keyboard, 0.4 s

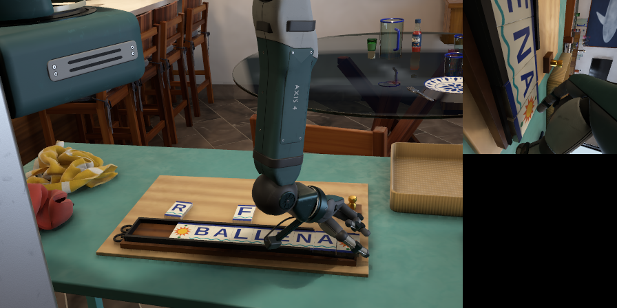R 212 550 843, 71 67 -20, 27 0 96, 36, tips 15 11 124, 15 81 125, 6 44 74. Base. Camera 590, -3 39 92, 100 7 0

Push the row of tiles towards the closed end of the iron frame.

> a6 f1 w2 q1 x7 thumb 0 4 0 index 0 -2 0 middle 0 0 2
